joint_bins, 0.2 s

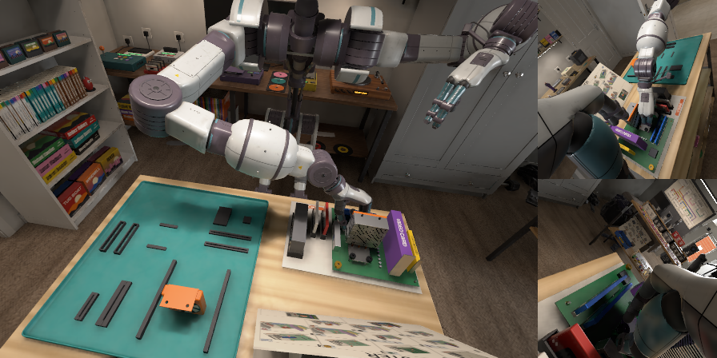R joints 105 18 -107 111 63 -30 -7, 515 244 59, 26 17 -95, -28 95 9, 8, tips 22 38 153, 24 78 155, 9 54 89. L joints 121 119 -71 139 118 -74 -17, 331 429 385, 0 0 -100, -77 64 0, 119, tips 21 12 152, 34 -127 155, 9 -129 155. Torso joints 479. Base. Camera 1056 16 694, -74 -7 -67, -15 99 7

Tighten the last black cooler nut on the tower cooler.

128 128 128 128 128 128 128 11 128 131 128 129 125 128 128 128 132 128 128 128 128 128 128 128 255 128 128 128 128 128 128 128 128 128 128 128 128 128
